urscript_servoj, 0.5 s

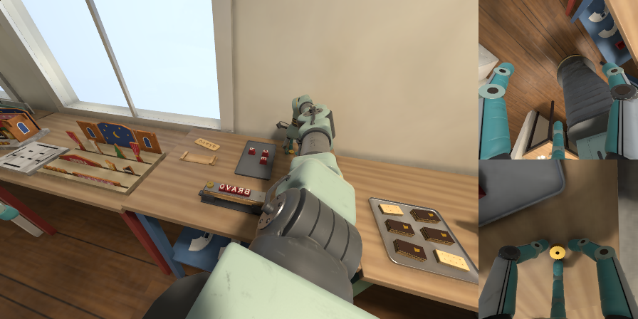R joints 27 87 -52 24 -96 93 -147, 164 -845 15, 0 0 -100, -61 -79 0, 37, tips 0 -26 147, 23 13 146, -23 13 147. L joints 119 16 -90 90 -104 121 -56, 451 29 318, 0 0 -100, 0 -100 0, 142, tips 0 82 147, 71 -41 147, -71 -41 147. Torso joints 348. Base. Head -62 39. Camera 64 -79 553, 36 -68 -64, -89 -47 0
servoj([0.4722, 1.5163, -0.8999, 0.4179, -1.6752, 1.6155, -2.5577]) # right
rq_move(188) # right
set_thumb([0.000, -0.026, 0.147]) # right
set_index([0.023, 0.013, 0.146]) # right
set_middle([-0.023, 0.013, 0.147]) # right
servoj([2.0700, 0.2864, -1.5669, 1.5756, -1.8118, 2.1107, -0.9696]) # left
rq_move(0) # left
set_thumb([0.000, 0.082, 0.147]) # left
set_index([0.071, -0.041, 0.147]) # left
set_middle([-0.071, -0.041, 0.147]) # left
set_torso([0.348])
set_base([0.000, 0.000, 0.0000])
set_head([-1.0870, 0.6862])

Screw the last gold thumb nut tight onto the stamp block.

servoj([0.4778, 1.5126, -0.8989, 0.4121, -1.6820, 1.6178, -2.5616]) # right
rq_move(216) # right
set_thumb([0.000, -0.018, 0.146]) # right
set_index([0.016, 0.009, 0.146]) # right
set_middle([-0.017, 0.009, 0.146]) # right
set_base([0.000, 0.000, -0.0001])
